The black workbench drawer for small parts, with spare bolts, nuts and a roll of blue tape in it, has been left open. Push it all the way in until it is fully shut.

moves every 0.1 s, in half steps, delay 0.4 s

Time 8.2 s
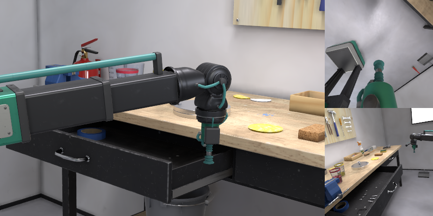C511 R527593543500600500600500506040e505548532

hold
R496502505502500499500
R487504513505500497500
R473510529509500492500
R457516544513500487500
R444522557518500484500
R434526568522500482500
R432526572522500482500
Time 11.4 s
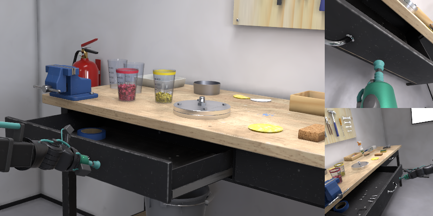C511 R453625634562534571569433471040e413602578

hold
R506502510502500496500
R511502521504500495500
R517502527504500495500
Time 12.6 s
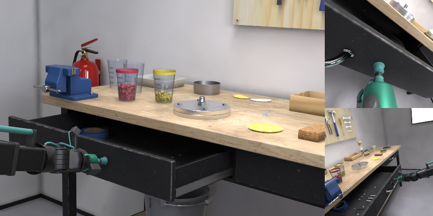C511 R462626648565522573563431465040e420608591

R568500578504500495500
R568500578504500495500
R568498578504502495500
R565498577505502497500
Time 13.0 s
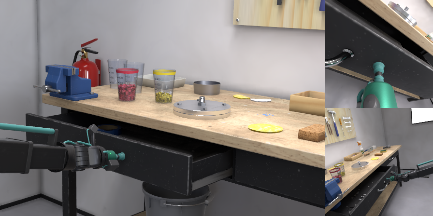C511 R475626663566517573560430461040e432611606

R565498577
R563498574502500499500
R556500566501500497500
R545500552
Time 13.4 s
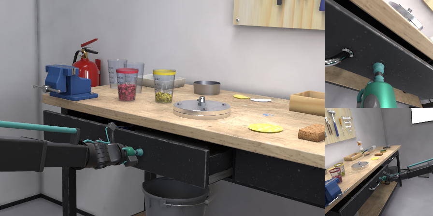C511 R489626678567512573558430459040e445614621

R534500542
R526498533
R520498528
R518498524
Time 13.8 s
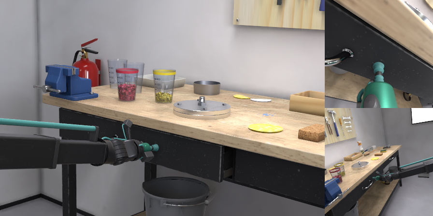C511 R500626691567511573557429458040e456615634

R518498524
R516498521
R513498518
hold
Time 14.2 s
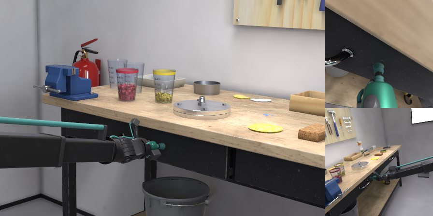C511 R505626696567511573557429458040e460615639

R504498510
R504498510
hold
R503498508
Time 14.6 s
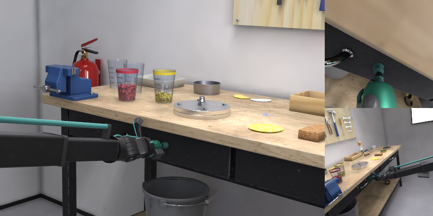C511 R507626698567511573557429458040e462615642

R493498497
R483498485
R467496466
R454496449
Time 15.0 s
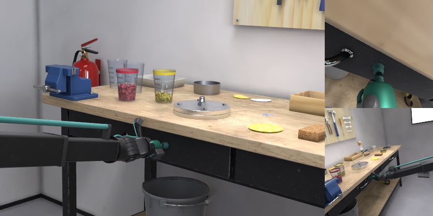C511 R507626698567510573557429458040e462615642

R444492438
R442488435
R446486437
R454484446
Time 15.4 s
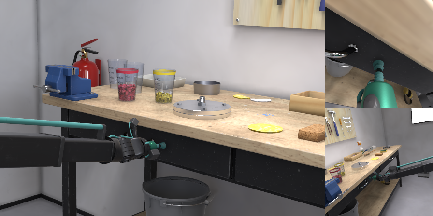C511 R500625691567511573557429458040e456614635

R465484460
R477486474
R490492488
R498498497
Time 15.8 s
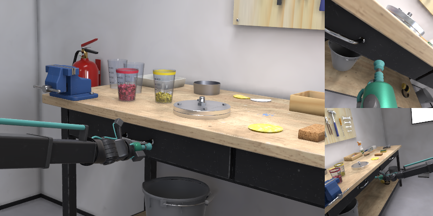C511 R489622678567511573557429458040e445611622

hold
hold
hold
hold
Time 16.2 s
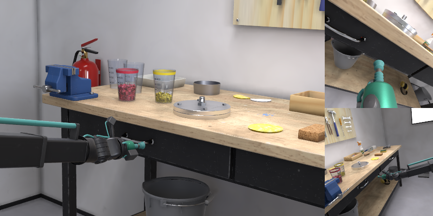C511 R486621675567511573557429458040e442609618

hold
hold
hold
hold
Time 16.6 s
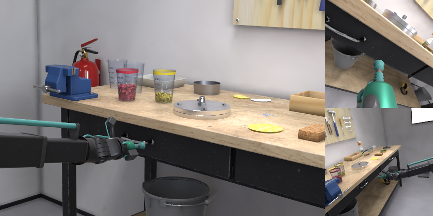C511 R486621675567511573557429458040e442609618

hold
hold
hold
hold
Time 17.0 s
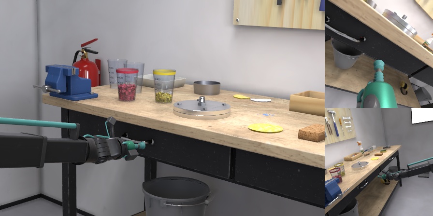C511 R486621675567511573557429458040e442609618

hold
hold
hold
hold
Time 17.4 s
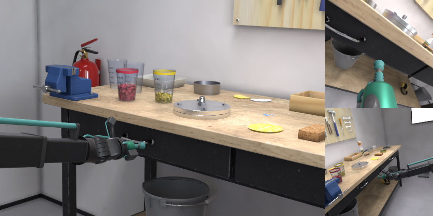C511 R486621675567511573557429458040e442609618

hold
hold
hold
hold
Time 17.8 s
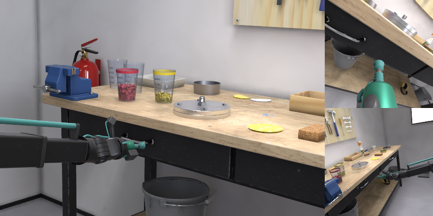C511 R486621675567511573557429458040e442609618

done
